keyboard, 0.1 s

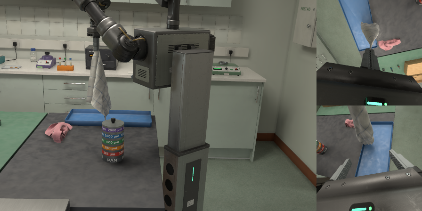R -116 470 2006, -69 67 -29, -38 0 92, 110. L -342 285 1914, 1 100 0, -42 0 -91, 2. Base. Camera 743, 1 30 95, 100 -5 0

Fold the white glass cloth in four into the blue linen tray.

L> w1 e4 x2
